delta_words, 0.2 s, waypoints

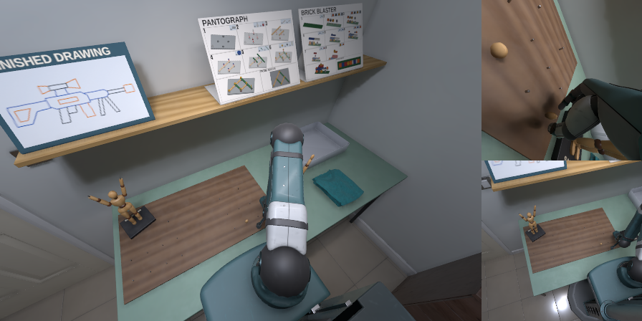R 157 903 488, 39 91 15, -37 1 93, 19, tips 15 23 124, 15 71 125, 6 44 74. Base. Head -28 47. Camera 947, 0 73 68, 100 0 0

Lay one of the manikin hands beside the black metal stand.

R down 13 near 1 tipaway 0 close 1t500501500i500500500m500500500 B500500500
